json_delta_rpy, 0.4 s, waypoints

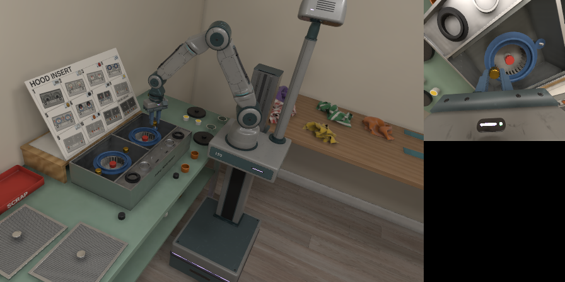R 187 -421 989, 0 0 -100, 89 -46 0, 24. Base. Camera 1362 277 1834, -79 -26 -56, -41 90 16

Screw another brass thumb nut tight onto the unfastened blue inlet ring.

{"arm": {"position": {"x": -46.7, "y": -25.1, "z": -24.3}, "rotation": {"roll": -0.4, "pitch": 0.1, "yaw": 5.5}, "grip": 0.00}}
